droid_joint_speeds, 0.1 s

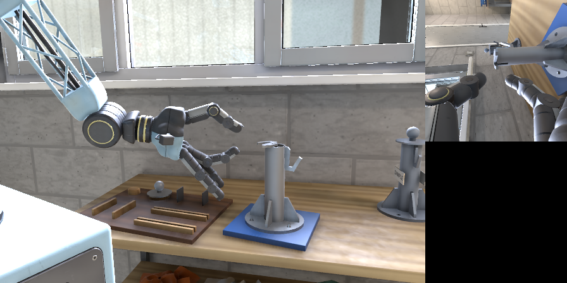R joints -69 50 -39 125 -78 54 -12, 650 84 210, 62 -77 -15, -3 16 -99, 32, tips 0 -29 176, 30 125 157, 0 26 178, -30 121 160. Torso joints 434. Camera 28 -321 340, 79 58 -18, 59 -81 -2

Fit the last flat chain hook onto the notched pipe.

[0.06, 0.18, 0.07, -0.19, 0.25, 0.23, -0.29, 0.80, 0.000, 0.000, 0.000, 0.000, 0.000, 0.000, 0.000, 0.000, 0.000, 0.000, 0.000, 0.000, 0.001]
